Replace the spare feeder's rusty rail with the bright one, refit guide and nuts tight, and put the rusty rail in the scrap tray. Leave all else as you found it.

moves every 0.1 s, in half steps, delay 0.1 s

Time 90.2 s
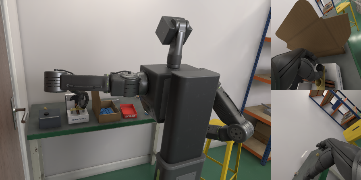C520 R584640558436494576576496564080t513490603i518589604m503590605r489590602l476588586e636615457 L429634540499600499431499428027t513480604i520442606m505441605r492465548l482465543e422569458

L505502502501612497500r500502503l500501503
L504506500500596500500m501500500r500501504l501502504
Re500500500 L505512497498584501500r500500504l500500502e514484586
Re500500500 L504518498498568501500l500500502e516466581
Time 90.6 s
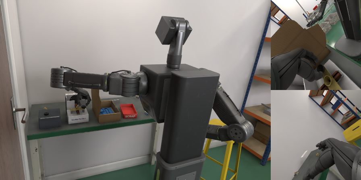C520 R584640558436495576576496564080t513490603i518589604m503590605r489590602l476588586e636615457 L429635541500600501400501492027t513481604i520441606m505441605r492467553l482467547e423570474

L502518499498548501500l500500501e518458571
L499512498r500500501l501501502
L501506497499510503500
hold
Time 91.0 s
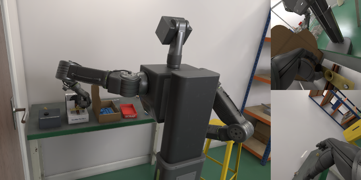C520 R585640558436495576576496564080t513490603i518589604m503590605r489590602l476588586e636615457 L429638541500600500401500513028t512481604i520441606m506441605r492467555l482467549e425565483

hold
L502498499500500500500
hold
hold
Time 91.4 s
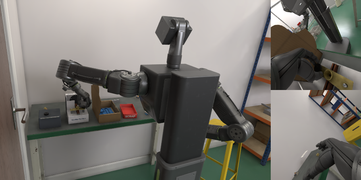C520 R584640558436495576576496564080t513490603i518589604m503590605r489590602l476588586e636615457 L429638541500600500401500513028t512481604i520441606m506441605r492467555l482467550e426565483

L500498500500498500500t500496500i500505500m500504500
L500498500500496500500i500506500m500505500
L500498500500490500500t500496500
L502498499500480500500t500496500m500504500
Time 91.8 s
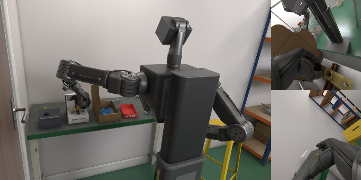C520 R584640558436495576576496564080t513490603i518589604m503590605r489590602l476588586e636615457 L429638541500600500400500510020t513478604i520445606m506445605r492467555l482467550e425565483

L502498499501448502500t500495499i499504499m500502499
L502498499501414502500t502484495i498510497m499507497r500499498l500499499e481510416
L501498497501388502500t503477491i498513495m499509495r500500497l500500498
L501498497502376499500t503482494i498510496m499506497
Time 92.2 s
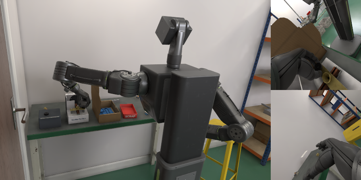C520 R584640558435495576576496564080t513490603i518589604m503590605r489590602l476588586e636615457 L429638541499600499405499470016t511476604i520446605m505447604r492466554l482467549e423566471

L502498499502374499500t504482493i498511496m500506497r500500498l501500498
L502498499502374499500t505480493i498513496m500508497r500500498l501500498e498506402
L502498499502380499500t505476491i498515495m500510496r500500498
L504498498502386499500t505475490r500500498l500500498e502510433
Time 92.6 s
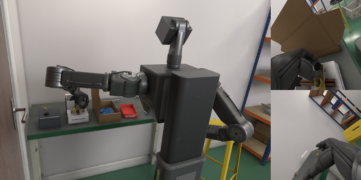C520 R584640558436494576576496564080t513490603i518589604m503590605r489590602l476588586e636615457 L428638541500600498458498409016t511475604i520446605m505447604r492466551l483467546e422567454

Re500500500 L504498500502390499500i497516494m500511496r500500498l500500498e506516451
L504498500503392501500t505478492i497515495m500509497r500500498
L504496503503408501500t505480493i498513496m500508497l500499498
L504496503504440503500t506482494i498512496m499507497r499499498
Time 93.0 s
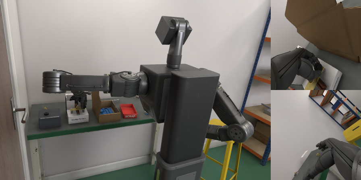C520 R584640558436494576576496564080t513490603i518589604m503590605r489590602l476588586e636615457 L428638541501600499516499401016t510476604i520447605m506447604r492467549l482467544e423569448

Lt506485495i499510497m499506498
Lt506486496i498508497m500505498l500499499
Lt505488497i499508498m500503499r500499499
Lt504489497i499507498
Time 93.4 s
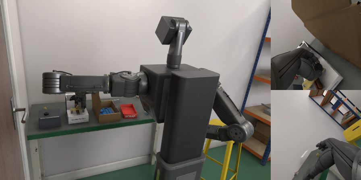C520 R584640558436495576576496564080t513490603i518589604m503590605r489590602l476588586e636615457 L428638541500600500523500403017t512477604i520447605m505448604r492465547l482465543e423569448

L503496501498506501500t502493499i500504499m500501500
L504494500498518501500t500499500i500501500m500501500r500501500
L504492500498540501500t500501500i500499500m500499500
L504490498498570501500i500498500m500498500
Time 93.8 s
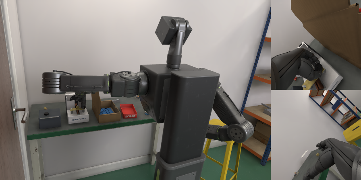C520 R584640558436495576576496564080t513490603i518589604m503590605r489590602l476588586e636615457 L429637541500600499510499400020t511479605i520446606m505446605r492466547l482465543e423569448

L504486498498596501500t500501499i500498499m500498499
L502482499500614500500t500502500i500497500m500498500
L503478501502624499500t500503500i499496500m500497500
L505482502504632498500i500497500m500497500
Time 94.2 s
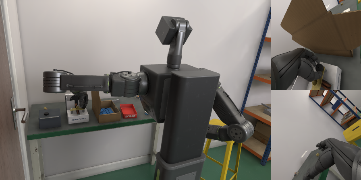C520 R584640558436494576576496564080t513490603i518589604m503590605r489590602l476588586e636615457 L428635541499600498447498415026t511480604i520442606m505443605r492466547l482465543e422569452

L505488502503640496500t501501500i500498500r500500503l500501501
L505496502501630497500r500501503l500502505
L505502502501610497500r500500506l500501504e505504597
L504506500500592500500
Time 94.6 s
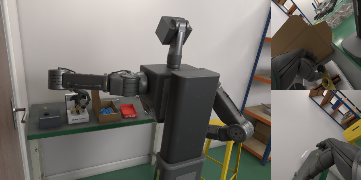C520 R584640558436495576576496564080t513490603i518589604m503590605r489590602l476588586e636615457 L429634541500600501404501473027t512481604i520441606m505441605r492467552l482467547e422570467

Re499500498 L504508500500580500500l500500501e512480583
Re497502499 L504516498498566501500r500500502l500500501e517468578
L502520499499550503500r500500502e518460571
L501514497499530503500l500500501e513470547
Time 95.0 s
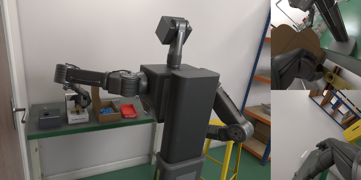C520 R584640558436495576576496564080t513490603i518589604m503590605r489590602l476588586e636615457 L429637541501600500400501508028t512481604i520441606m505441605r492467554l482467548e425566481

Ll500500501e506488522
L501500497l501500502
hold
hold
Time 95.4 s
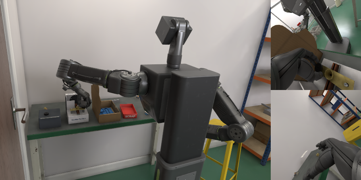C520 R584640558436495576576496564080t513490603i518589604m503590605r489590602l476588586e636615457 L429638541500600500401500514028t512481604i520441606m505441605r492466555l482467550e426565483

L501498497500498500500t501497501i500504500m500502501
L500498496500494500500t501495501i500506500m500504501
L500498496500490500500t500495500m500504500
L500498496500480500500t500496499i499503499m500502499
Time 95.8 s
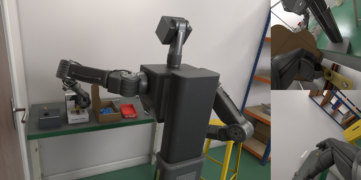C520 R584640558436495576576496564080t513490603i518589604m503590605r489590602l476588586e636615457 L429638541500600500401500510020t512478605i521445606m505444605r492466555l482467550e425565482

L501498497500448500500t501487496i499507498m500505498r500500499l500500499
L502498499500412500500t503481494i498509497m500508497r500500497l500500498e482508418
L502498499500386500500t503480494i498510497m500509497
L502496499500378500500t503480493i498511496l500500498
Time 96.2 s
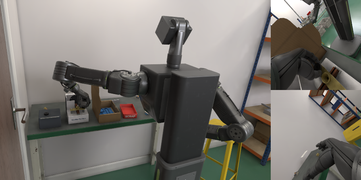C520 R584640558435495576576496564080t513490603i518589604m503590605r489590602l476588586e636615457 L429638541500600499405499469017t512475604i520446605m505446605r492466553l482467548e423566471

L502496499501376502500t504479492i498512496m500510496r500500498l500500498e492512389
L502498499503376501500t504478492r500500498
L502498499503380501500r500500498l501499498
L502498499502384499500t503481493i498511496m500509496r500500498e504504437
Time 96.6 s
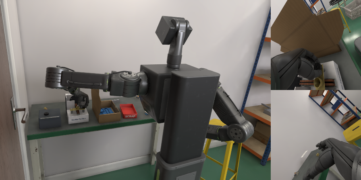C520 R585640558436494576576496564080t513490603i518589604m503590605r489590602l476588586e636615457 L429638541499600499450498413016t512475604i521446605m505445605r492467551l482467546e422567454

Re500500500 L503498501502390499500t503483494r500500498l500499498e505514454
L503498501502392499500t503485495i498510497m500508497r500500498
L503496501503408501500i498509497m499507497r500499498l500500498
L501496502504440503500
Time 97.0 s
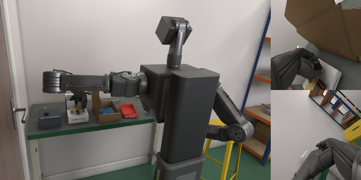C520 R584640558436495576576496564080t513490603i518589604m503590605r489590602l476588586e636615457 L429638541501600499516499401017t512475604i521446605m505446605r492466548l482466544e423569448

Ll500499499
L501496502501492502500
Lr499499499
hold
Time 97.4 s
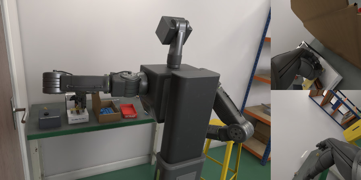C520 R584640558436494576576496564080t513490603i518589604m503590605r489590602l476588586e636615457 L429638541500600500523500403017t513475604i521446605m504446604r491465547l482465543e423569448

L503496501500506500500t501491498i499505499m500503499
L503494501500516500500t500499500i500501500m500501500r501501501
L502492499500538500500t500501500i500499500m500499500
L503488496498568501500t500501500i500498500m500498500
L501484497498592501500t500501500i500497500m500498500
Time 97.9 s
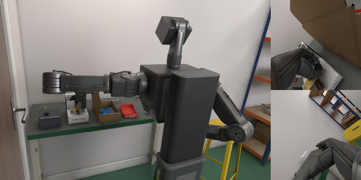C520 R584640558436495576576496564080t513490603i518589604m503590605r489590602l476588586e636615457 L429637541500600500510499400020t513478605i521445605m504445605r492466548l482465543e423569448

L502482499500610500500t500502500i500497500m500498500
L503480501502622499500t500503500i500497500m500497500
L504482503504632498500m500498500
L505488502504640498500r500500502l500501501
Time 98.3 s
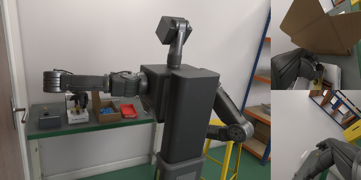C520 R584640558436494576576496564080t513490603i518589604m503590605r489590602l476588586e636615457 L428635540499600498448498414025t513479605i521442605m504442605r492466548l482465543e422569454

L505496502501630497500m501500500r499499504l501502503
L505502502501612497500t500501500i499500500r499500504l500502505e504504599
L504504500499594498500
Re499500498 L505508497498584501500r500500502e513482584
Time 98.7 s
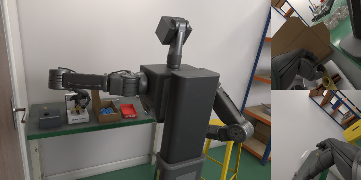C520 R584640558436495576576496564080t513490603i518589604m503590605r489590602l476588586e636615457 L429634541500600501404501471027t513480605i520441605m505441605r492466552l482467547e423570470

Re498500496 L504516498498568501500r500500502l500501502e515470579
L502520499499552503500l500500501e518462571
L499516498501530502500m500499500r500500502l500500501e512472545
Ll501500501
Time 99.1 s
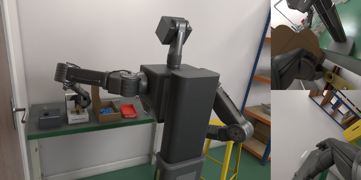C520 R584640558436495576576496564080t513490603i518589604m503590605r489590602l476588586e636616457 L429637541501600500401500510027t513481605i520441605m505441605r492466554l482467549e425565482

L501500497
hold
hold
L502498499498498501500t500496500i500504500m500503500
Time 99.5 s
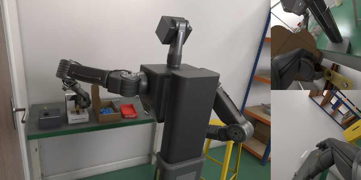C520 R584640558436495576576496564080t513490603i518589604m503590605r489590602l476588586e636615457 L429638541500600501401500513028t513481605i520441605m505440605r492466555l482467550e426565483

L502498499498496501500t500494500i500505500m500505500
L501498497500490500500i500505500
L501498497500480500500t500499500i500503500m500505500
L501498497500448500500t501492498i500503499m500502499
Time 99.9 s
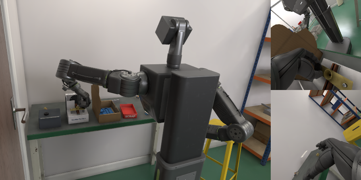C520 R584640558436495576576496564080t513490603i518589604m503590605r489590602l476588586e636615457 L429638541500600500400500506021t512478605i520445606m505445605r492466555l482467550e425565481

L502500499500414500500t502481494i499508497m500506497r500500498l500500498e482514418
L502498499500386500500t503473490i498512496m499510495
L502498499502376499500t503476490i498511496r500500498
L502496499502374499500t504475490i498512496m499511496r500500498l501500498e493508391
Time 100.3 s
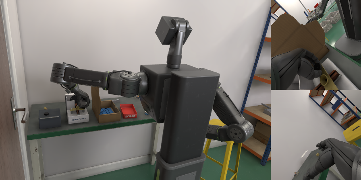C520 R584640558435494576576496564080t513490603i518589604m503590605r489590602l476588586e636615457 L429638541499600499412499452016t512475604i520447605m505445604r492466553l482467548e422566466

L503498501503376501500m500511495r500500498
L503498501500380500500t503477491r500500498l501500498e501508418
L503498501500386500500t502479492i498511496m500510496r500500498l500500498
Re498500501 L503498501502390499500t502481493i498510497m500509497r500500498e505514454
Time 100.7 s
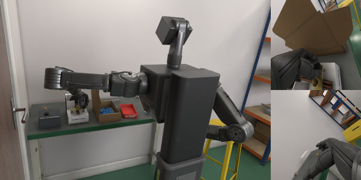C520 R585640558436494576576496564080t513490603i518589604m503590605r489590602l476588586e636615457 L429638540499600498473498404016t513475604i520446605m505445604r492466551l483467546e422567452

L503498501502390499500t502482494i498509497m500508497r500500498l500500498
L501496502504406500500t502483494r500500498l500499498
L501496502503440501500r500499498
Lt503484494i499508497
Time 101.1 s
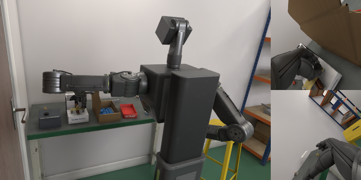C520 R584640558436494576576496564080t513490603i518589604m503590605r489590602l476588586e635615457 L429638541500600500520500402017t512475604i519446605m505445605r492466549l482467544e423569448

L501498502500492500500m500507497l500499499
Lm500508497r499499499
Lt503480493i499509497m500509496
Lt503476491i498511497m500510496l500499500
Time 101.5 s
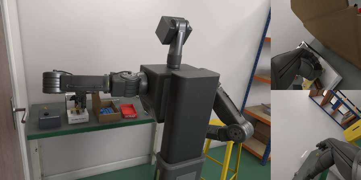C520 R584640558436494576576496564080t513490603i518589604m503590605r489590602l476588586e635615457 L429638541500600500523500403017t512476604i520447605m505446604r491465548l482466543e423569448

L501496502501506502500t502486496i499506498m500506498
L503494501501516502500t500499500i500501500m500501500r501500500l500501500
L502492499498538501500t500501500i500499500m500499500l500501500
L502488499498568501500t500501500i500498500m500498500
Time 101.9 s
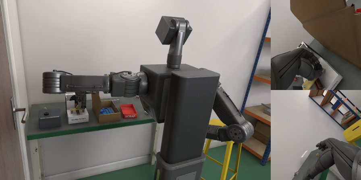C520 R584640558436495576576496564080t513490603i518589604m503590605r489590602l476588586e636615457 L429637541500600499510499400020t513478604i520446605m505445605r492465548l482466543e423569448

L502484499498592501500t500502500i500498500m500497500
L502480499500610500500i500498500m500497500
L502480499502622499500t499502500i500498500
L504482500501632497500m500499500
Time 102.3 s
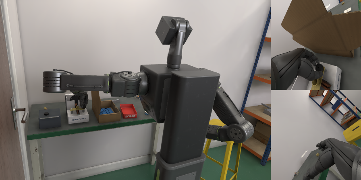C520 R584640558436494576576496564080t513490603i518589604m503590605r489590602l476588586e635615457 L429635540499600499448498415025t512479604i520443605m505442605r492465548l482466543e422568451

L505488502503638496500t500501500r500501502l500500501
L505496502501630497500t500501500i500499500r500503503l501501504
L505502502501614497500i500499500m500499500r499501505
L504506500500598500500i500499500e508504593
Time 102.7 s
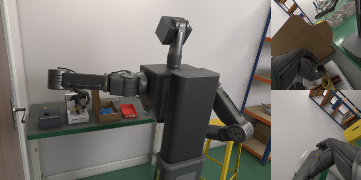C520 R584640558436495576576496564080t513490603i518589604m503590605r489590602l476588586e635615457 L429634541500600501404500472026t512480604i520442605m505441605r492467551l482467546e422570466

Re500500500 L505510497498584501500i500499500r500500502l500500503e515480588
Re499500498 L504516498498568501500r500500502l500500503e517464583
Re504502505 L501520497498550501500e517462569
L499514498r500500502e512476541
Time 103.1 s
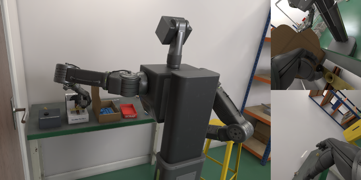C520 R584640558436495576576496564080t513490603i518589604m503590605r489590602l476588586e635615457 L429637541501600500401501511028t512481604i520441605m505441605r492466554l482467549e425566480

L501506497501512502500l500500501e506486517
hold
Lr500500501
hold
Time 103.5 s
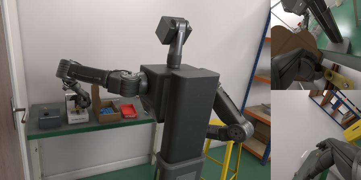C520 R584640558436494576576496564080t513490603i518589604m503590605r489590602l476588586e636615457 L429637541500600501401500513027t512481604i520441605m505441605r492467555l482467550e425564482

L502500499t501496500i500503500m500503500
L502500499498498501500t501495500i500504500m500504500
L499500498498496501500i500504500m500504500
L501498497500490500500t500501500i500504500m500504500
L501498497500476500500t501495499i500501500m500501500
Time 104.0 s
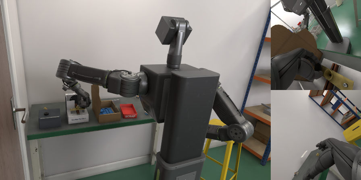C520 R584640558436495576576496564080t513490603i518589604m503590605r489590602l476588586e636615457 L429638541500600500401500512021t512478605i520445605m505444605r492467555l482467550e425565482

L503498496500440500500t501486496i499505498m500504498r500500498l500500498
L502500499500406500500t502483495i499505498m500504498l501500498e480516410
L501498497500384500500r500500497
L502496499502376499500t504483495i499506498m500505498l501500498
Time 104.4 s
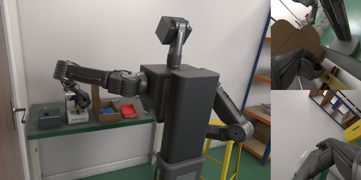C520 R584640558435495576576496564080t513490603i518589604m503590605r489590602l476588586e636615457 L429638541499600499406499466017t511476604i520446605m505446604r492467553l483467548e423566470

L504496498503374501500t504481493i499508497m500507497r500500498
L504498500503374501500t505479492i498511496m499510496r500500498l500500498e499508403
L504496500503380501500t505477491i498512496m499511496r500500498l500500498
L504496500502386499500t505476490i498513496m499512495r500500498e504510438
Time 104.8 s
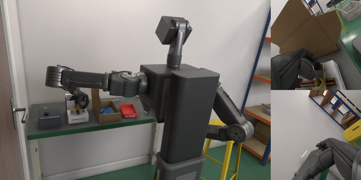C520 R584640558436494576576496564080t513490603i518589604m503590605r489590602l476588586e636615457 L428638540499600498453498412016t511474604i520445604m505446604r492467551l483467546e422567454

Re499500498 L504496500502390499500r500500498l500500498e506516455
L504498500502390499500r500500498
L504496503504412500500r500499498l500499498
L504496503505446502500
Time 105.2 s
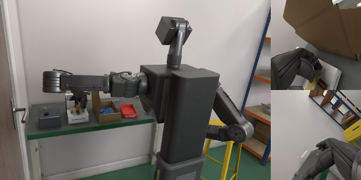C520 R584640558436495576576496564080t513490603i518589604m503590605r489590602l476588586e636615457 L429638540501600498514498401016t511474604i520445605m504446604r492467549l482467544e423569448

Lt505477491m500510496
hold
Lt505478491i498512496m500509496r499499499l500499499
Lt505480493i498511497m500508497
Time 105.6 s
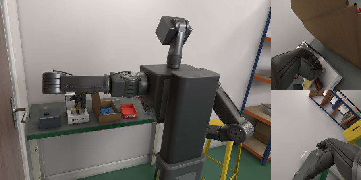C520 R584640558436494576576496564080t513490603i518589604m503590605r489590602l476588586e636615457 L429638540500600500523500403016t511475604i520446605m504446604r492466548l482466543e423569448

L504494503500508500500t502490497i499505498m500504498
L504492503500520500500t499500500i501500500m500500501r501501501l500501501
L503490501498546501500t500501500i500499500m500499500
L504486498498576501500t500501500i500498500m500498500
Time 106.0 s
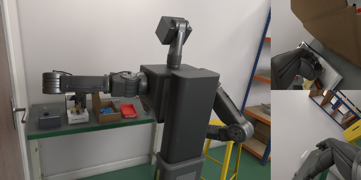C520 R584640558436495576576496564080t513490603i518589604m503590605r489590602l476588586e636615457 L429637541500600499513499401019t511477604i520445605m504446605r492466548l482466543e423569448

L502484499500600500500t500501499i500498500m500498499
L503480501502616499500t500502500i500497500m500497500
L505480502502626499500t500502500
L505484502502634499500t500503500i500499500r499500501l500500501
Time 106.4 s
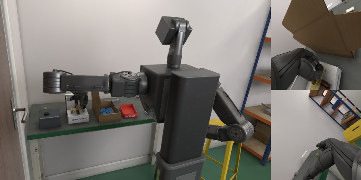C520 R584640558436494576576496564080t513490603i518589604m503590605r489590602l476588586e636615457 L429635540499600499451498413024t511478604i520441605m504442605r493466548l482466544e422569452

L505490502501638497500t501502500m501499500r499500503l500501503
L505496502501626497500r499501503e502502598
L504502500501608497500r500499504l501501505
L504506500500592500500i500499500r500499503
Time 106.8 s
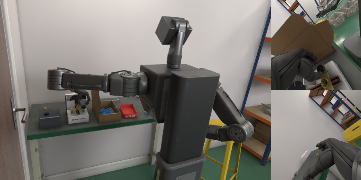C520 R584640558436495576576496564080t513490603i518589604m503590605r489590602l476588586e636615457 L429634541500600500405500469026t512480604i520441605m505441605r492467552l482467547e422570468

Re501500502 L504512498498578501500t501501501m500499501r500499503l500499502e514482582
Re501500502 L504520498498564501500l500500501e517464578
L501518497498544501500l500500501e516460563
L501512497r500500501e511474539
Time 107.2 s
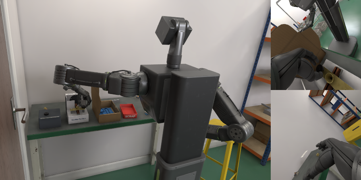C520 R584640558436495576576496564080t513490603i518589604m503590605r489590602l476588586e636615457 L429637541501600500400500507028t513481605i520440605m505440606r492466554l482467549e425566481

L501504497501510502500e504490514
hold
hold
hold
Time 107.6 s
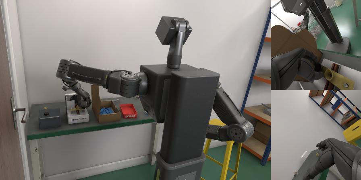C520 R584640558436495576576496564080t513490603i518589604m503590605r489590602l476588586e636615457 L429638541500600500401500514028t513481605i520440605m505440606r492466555l482467550e425565482

L500498500500498500500t500494500i500504501m500506500
L499498498500494500500
L499498498500490500500t500494500i500505500m500506500
L501498497500480500500t500497499i499502499m500501499
